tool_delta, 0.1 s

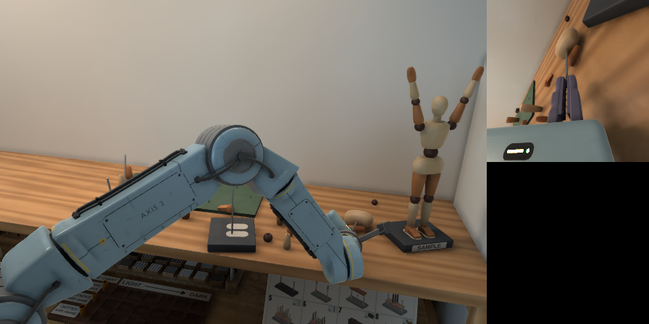R 273 497 866, 36 22 91, 63 66 -41, 3. Camera 541, 1 34 94, 100 -2 0

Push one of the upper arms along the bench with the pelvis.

R505502505501501501497
